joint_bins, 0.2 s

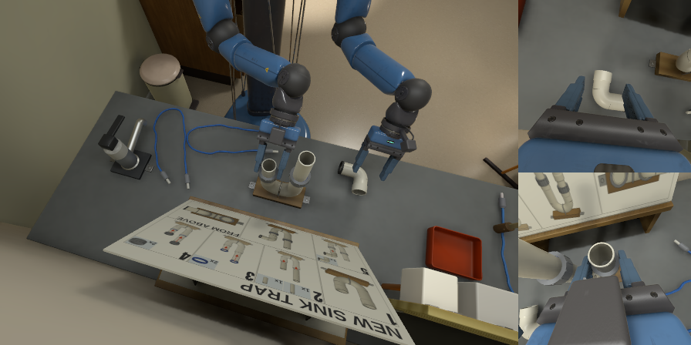R joints -34 14 98 -40 -81 50, 599 -37 152, 72 -29 -63, -37 -93 0, 49. L joints 13 9 101 21 -81 150, 593 254 86, 53 -25 -81, -34 -94 6, 69. Torso joints 732. Base. Camera 850 -79 767, -37 3 -93, 6 100 0

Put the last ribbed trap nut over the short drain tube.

126 133 121 121 121 139 174 128 128 128 128 128 128 188 128 128 128 128
